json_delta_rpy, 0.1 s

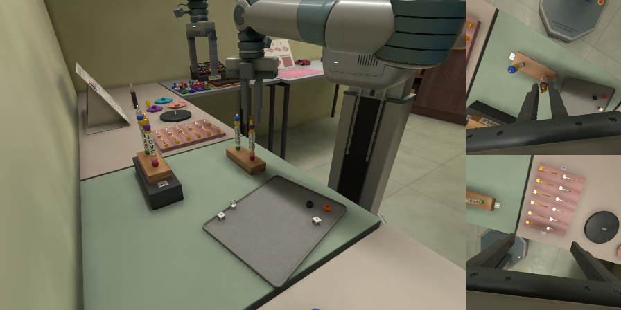R 459 -422 254, 0 0 -100, 0 -100 0, 128. L 531 -72 164, 0 0 -100, -48 88 0, 21. Base. Camera 970 408 400, -53 -70 -47, -78 62 -4

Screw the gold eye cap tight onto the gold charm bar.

{"left": {"rotation": {"roll": 0.0, "pitch": 0.0, "yaw": 11.1}}}
